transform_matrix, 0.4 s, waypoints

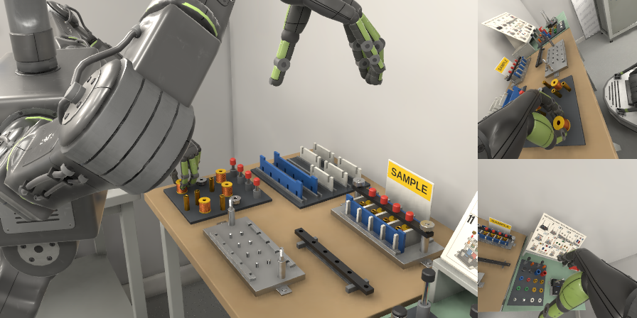R 424 -219 1334, 0 0 -100, 100 0 0, 96, tips 15 -12 123, 21 106 124, 4 106 125, -13 107 122, -28 104 102. L 221 376 888, 0 0 -100, -65 76 0, 20, tips 15 -27 124, 24 -60 126, 6 -63 125, -10 -40 62, -21 -39 56. Base. Camera 251 -884 1542, 8 90 -43, 99 -11 -3
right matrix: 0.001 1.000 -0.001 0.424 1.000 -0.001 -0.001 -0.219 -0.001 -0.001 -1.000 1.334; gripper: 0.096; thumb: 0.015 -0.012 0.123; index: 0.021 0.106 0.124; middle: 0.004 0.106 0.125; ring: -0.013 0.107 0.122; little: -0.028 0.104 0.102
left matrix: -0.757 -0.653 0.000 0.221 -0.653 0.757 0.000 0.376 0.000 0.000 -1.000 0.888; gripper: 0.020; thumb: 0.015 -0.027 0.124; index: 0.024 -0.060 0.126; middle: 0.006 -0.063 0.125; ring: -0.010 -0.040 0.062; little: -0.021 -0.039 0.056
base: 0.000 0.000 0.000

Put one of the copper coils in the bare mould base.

right matrix: 0.001 1.000 0.000 0.424 1.000 -0.001 -0.001 -0.219 -0.001 0.000 -1.000 1.334
left matrix: -0.757 -0.653 0.000 0.221 -0.653 0.757 0.000 0.377 0.000 0.000 -1.000 0.893; gripper: 0.005; thumb: 0.015 -0.034 0.123; index: 0.023 -0.056 0.124; middle: 0.006 -0.059 0.124; ring: -0.010 -0.040 0.059; little: -0.021 -0.040 0.054
